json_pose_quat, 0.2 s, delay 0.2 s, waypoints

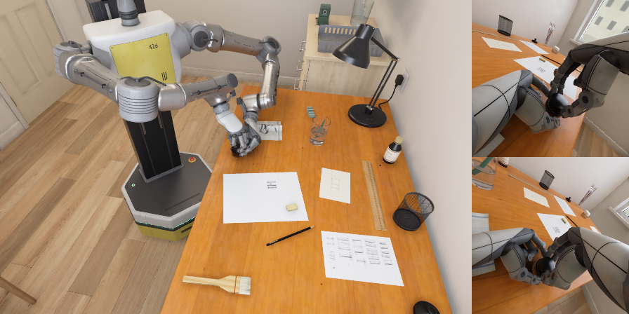R 466 190 51, 3 0 -100, 99 10 3, 33, tips 14 24 134, 26 74 135, 7 73 135, -11 47 60. L 468 197 18, 16 -85 -50, -98 -19 0, 25, tips 14 -21 134, 22 -75 136, 7 -49 67, -11 -46 60. Camera 1162 -257 801, -60 38 -70, 54 84 -1
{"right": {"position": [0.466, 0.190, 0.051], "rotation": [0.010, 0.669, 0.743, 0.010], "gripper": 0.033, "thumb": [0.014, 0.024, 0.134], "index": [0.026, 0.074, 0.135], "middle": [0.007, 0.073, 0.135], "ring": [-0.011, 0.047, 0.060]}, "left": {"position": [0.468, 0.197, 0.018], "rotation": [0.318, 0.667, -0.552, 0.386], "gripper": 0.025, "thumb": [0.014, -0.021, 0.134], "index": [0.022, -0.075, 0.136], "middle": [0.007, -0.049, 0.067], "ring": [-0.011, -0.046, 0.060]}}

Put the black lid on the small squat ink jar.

{"right": {"position": [0.466, 0.191, 0.049], "rotation": [0.002, 0.685, 0.728, 0.004], "gripper": 0.019, "thumb": [0.012, 0.041, 0.130], "index": [0.024, 0.063, 0.132], "middle": [0.008, 0.068, 0.133]}, "left": {"rotation": [0.319, 0.669, -0.551, 0.384], "gripper": 0.010, "thumb": [0.018, -0.057, 0.123], "index": [0.021, -0.041, 0.122]}}
